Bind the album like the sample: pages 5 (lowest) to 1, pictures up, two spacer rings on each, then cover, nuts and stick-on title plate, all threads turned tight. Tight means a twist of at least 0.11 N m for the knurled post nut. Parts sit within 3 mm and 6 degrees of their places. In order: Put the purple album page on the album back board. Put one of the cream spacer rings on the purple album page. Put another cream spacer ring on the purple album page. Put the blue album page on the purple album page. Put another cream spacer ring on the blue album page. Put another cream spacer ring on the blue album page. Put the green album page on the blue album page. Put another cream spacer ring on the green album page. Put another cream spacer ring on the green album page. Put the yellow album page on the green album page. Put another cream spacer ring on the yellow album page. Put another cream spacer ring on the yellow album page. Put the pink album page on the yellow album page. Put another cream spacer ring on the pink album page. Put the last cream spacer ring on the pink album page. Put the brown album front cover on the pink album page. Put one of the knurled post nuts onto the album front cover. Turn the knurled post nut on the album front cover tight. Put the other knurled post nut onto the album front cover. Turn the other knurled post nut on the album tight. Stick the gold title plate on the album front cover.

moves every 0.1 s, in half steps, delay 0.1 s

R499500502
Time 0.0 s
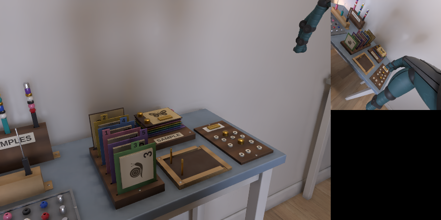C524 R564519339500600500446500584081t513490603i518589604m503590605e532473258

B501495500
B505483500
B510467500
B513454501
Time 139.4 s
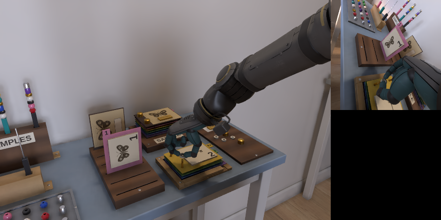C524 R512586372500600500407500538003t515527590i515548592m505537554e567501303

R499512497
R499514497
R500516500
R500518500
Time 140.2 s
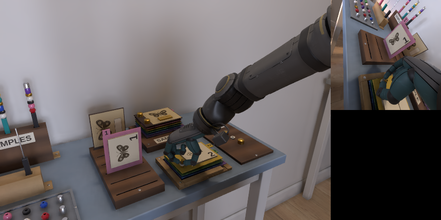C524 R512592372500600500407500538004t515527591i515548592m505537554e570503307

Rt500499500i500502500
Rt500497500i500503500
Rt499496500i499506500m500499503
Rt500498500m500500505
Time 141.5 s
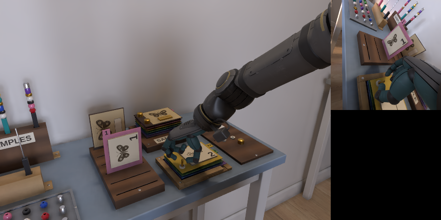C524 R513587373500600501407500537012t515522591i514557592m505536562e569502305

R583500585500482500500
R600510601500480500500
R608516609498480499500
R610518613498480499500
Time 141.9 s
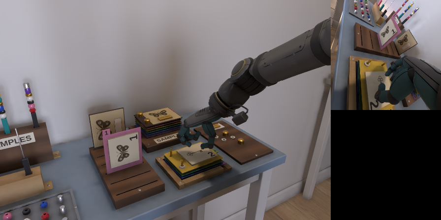C524 R526586386499600500404499528012t515522591i514557592m505536562e579509317

R610518613499482497500
R606516608501484498500
R597514599501486498500
R579510580
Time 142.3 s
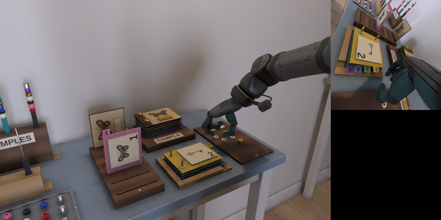C524 R544589405500600500402500518012t515522591i514557592m505536562e584523331

R557506558
R534502532
R516498516
hold
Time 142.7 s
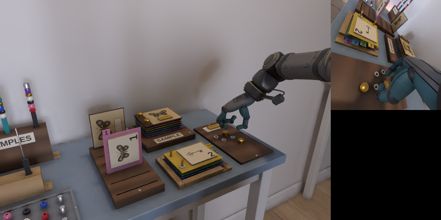C524 R553591414500600499401500515012t515522591i514557592m505536562e584531337

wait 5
R497498501
hold
hold
R499516502
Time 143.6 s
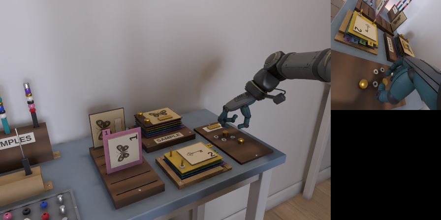C524 R553590414500600500401500515012t515522591i514557592m505536562e584530337

R500532500
R498544499
R498542499
R500534500
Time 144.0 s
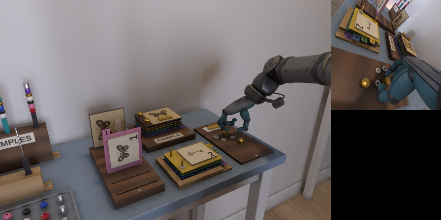C524 R553595414500600500401500515012t515522591i514557592m505536562e585532337

R500524500
R500514500
hold
hold
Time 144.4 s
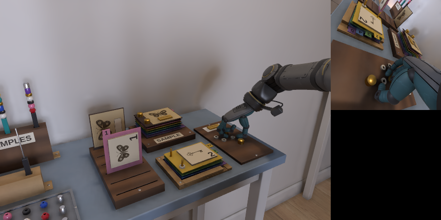C524 R553599414500600500401500515012t515522591i514557592m505536562e585533338

Rt500503500i500497500
Rt500505500i500495500
hold
Ri501495500
Rt500502500i501495500
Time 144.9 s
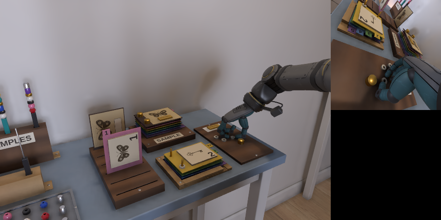C524 R553599414500600500401500515006t515526591i515552592m505536562e585533338

Ri501495500
Ri500499500
Rt500500499i500499499
Rt500502498i500498498m500500497
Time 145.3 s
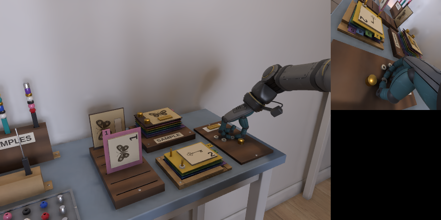C524 R553599414500600500401500515004t515527591i516549592m505536562e585533338

hold
Rt501504499i501496499
Rm500500497
hold
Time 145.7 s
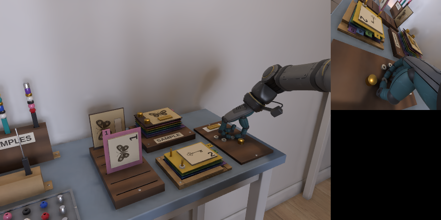C524 R553599414500600500401500515003t515527590i516549591m505536559e585533338

Rm500500497
Rm500500497
R500496500i500496498
R500488500
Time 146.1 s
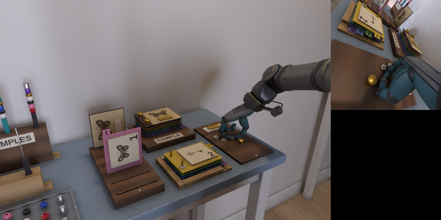C524 R553599414500600500401500515003t515527590i516549592m505537555e585533338

R492476497
R482466490
R458456476500504500500
R430450457500512500500
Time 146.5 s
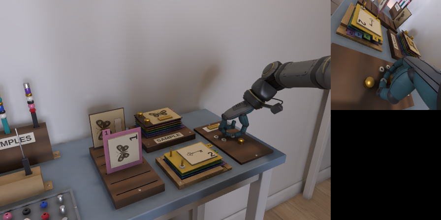C524 R552595413500600500401500515003t515527591i515548592m505537555e584530336

R402450438500518500500
R382456425500522500500e473416436
R372464418499522502500e463422437
R368472416499522502500e455432438
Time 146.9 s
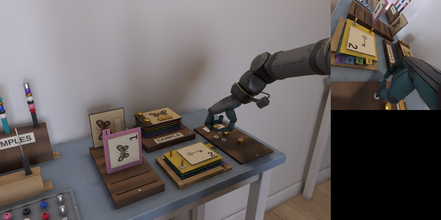C524 R536587404501600500403500525003t515527591i515548592m505537555e580516326

R370480417499520502500
R375490421500518500500
R392498432500512500500
R415506447
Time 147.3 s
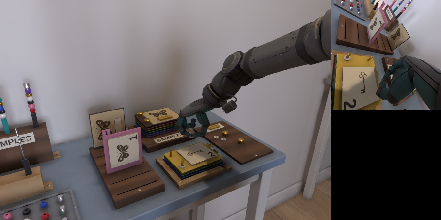C524 R515584390500600500407500536003t515527591i515548591m505537555e571508317

R445508468
R472506484
hold
hold
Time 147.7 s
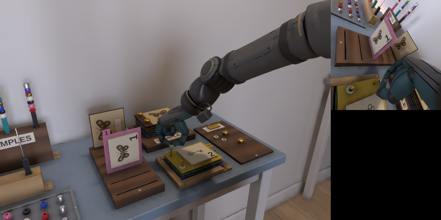C524 R505585384500600500407500537003t515527591i515548591m505537555e568506316

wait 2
R502500501500502500500
R500502500
R501506498
R501510498
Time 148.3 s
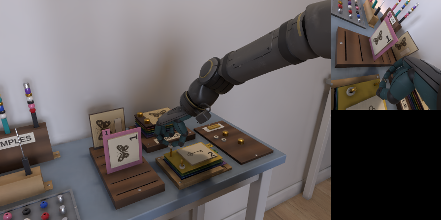C524 R505586384500600500408500538003t515527591i515548591m505537555e568506316

R500514500
R500516500
R500516500
R500520500
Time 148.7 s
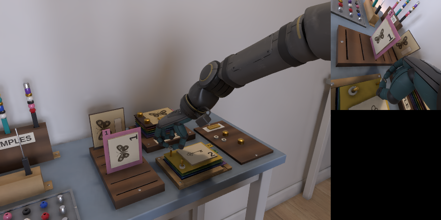C524 R505588384500600500408500538003t515527591i515548591m505537555e568507317

R500524500
R500524500t500502499i500498499
R500516500t499500500i500499500
Rt500499500i500501500
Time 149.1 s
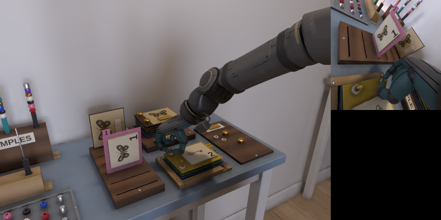C524 R506592384500600500408500538003t515527591i515548592m505537555e569508319

Rt500498500i500502500
Rt500497500i499503500
Rt500497500i499506500m500500503
Rm500500505
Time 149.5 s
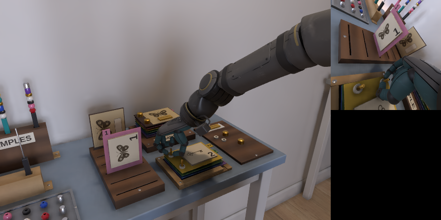C524 R506592384500600500408500538006t515525591i515551592m505537555e569508319

Rm500500505
Rt499500500m500500504
Rm500500503
Rt500501500
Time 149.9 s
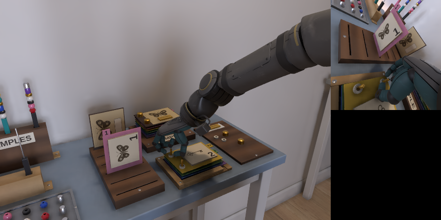C524 R506592384500600500408500538009t514524591i514555592m505536561e569508319

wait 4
R502500501
hold
hold
R500482500t500497500i500502500
R500464500
R499448502
